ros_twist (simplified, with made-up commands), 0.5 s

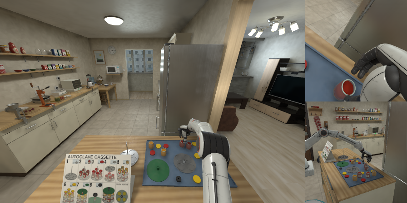R 839 -147 100, 0 0 -100, 100 3 0, 59, tips 22 26 177, 33 106 178, 9 107 178, -14 57 94, -31 56 85. Base. Camera 36 156 819, 93 0 -37, 0 -100 0

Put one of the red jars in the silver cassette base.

twist: {linear: {x: -0.002, y: 0.003, z: -0.063}, angular: {x: -0.01, y: -0.01, z: 0.00}}
gripper: {position: 0.059}
thumb: {thumb_x: 0.000, thumb_y: 0.000, thumb_z: 0.000}
index: {index_x: 0.000, index_y: 0.000, index_z: 0.000}
middle: {middle_x: 0.000, middle_y: 0.000, middle_z: 0.000}
ring: {ring_x: 0.000, ring_y: 0.000, ring_z: 0.000}
little: {little_x: 0.000, little_y: 0.000, little_z: 0.000}
cmd_vel: {linear: {x: 0.000, y: 0.000}, angular: {z: 0.000}}
